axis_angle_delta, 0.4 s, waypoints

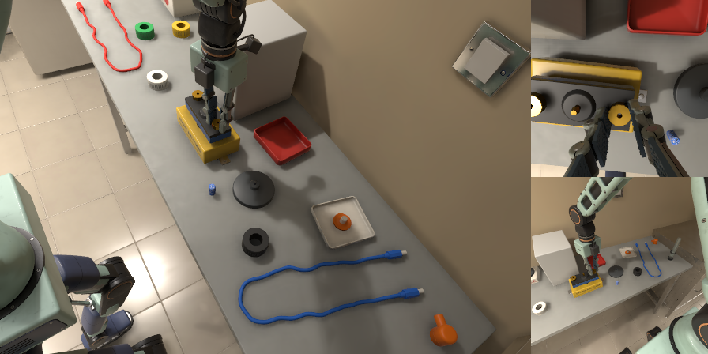R 494 145 111, 1 0 -100, 33 -94 0, 25. Base. Camera 219 -313 675, 41 40 -82, 82 -56 14

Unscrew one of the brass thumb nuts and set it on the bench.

rotation: -0.01 0.01 1.00 51.7; gripper: 0.1
base: 0.0 0.0 0.0
